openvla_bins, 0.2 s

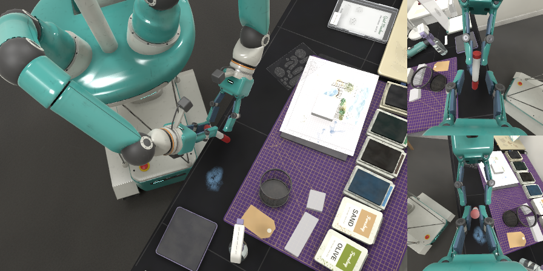R 11 -15 1044, 65 -19 74, 72 46 -51, 15. L 43 -37 1067, -35 89 29, -73 -46 51, 46. Camera 1866, -10 -39 -91

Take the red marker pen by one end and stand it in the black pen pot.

130 131 115 133 129 142 1 151 117 122 126 120 124 121
